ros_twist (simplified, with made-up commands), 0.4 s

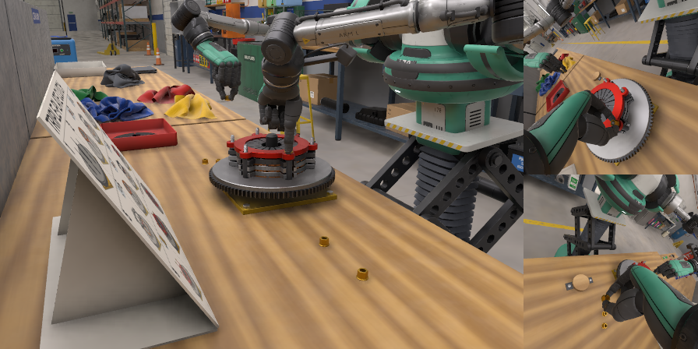R 450 -290 161, 0 1 -100, -64 76 1, 1, tips 16 36 124, 16 58 126, 7 45 63, -10 43 56, -22 42 50. L 450 82 120, 0 0 -100, 38 92 0, 0, tips 16 -37 124, 16 -60 126, 7 -45 62, -10 -43 56, -22 -42 51. Base. Camera 797 820 342, -35 -88 -32, -93 37 -1

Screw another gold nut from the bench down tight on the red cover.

right_twist: {linear: {x: 0.000, y: 0.000, z: 0.000}, angular: {x: 0.00, y: 0.00, z: 0.00}}
right_gripper: {position: 0.000}
right_thumb: {thumb_x: 0.000, thumb_y: 0.000, thumb_z: 0.000}
right_index: {index_x: 0.000, index_y: 0.000, index_z: 0.000}
right_middle: {middle_x: 0.000, middle_y: 0.000, middle_z: 0.000}
right_ring: {ring_x: 0.000, ring_y: 0.000, ring_z: 0.000}
right_little: {little_x: 0.000, little_y: 0.000, little_z: 0.000}
left_twist: {linear: {x: -0.004, y: -0.007, z: -0.001}, angular: {x: 0.00, y: 0.00, z: -1.97}}
left_gripper: {position: 0.001}
left_thumb: {thumb_x: 0.000, thumb_y: 0.000, thumb_z: 0.000}
left_index: {index_x: 0.000, index_y: 0.000, index_z: 0.000}
left_middle: {middle_x: 0.000, middle_y: 0.000, middle_z: 0.000}
left_ring: {ring_x: 0.000, ring_y: 0.000, ring_z: 0.000}
left_little: {little_x: 0.000, little_y: 0.000, little_z: 0.000}
cmd_vel: {linear: {x: 0.000, y: 0.000}, angular: {z: 0.000}}
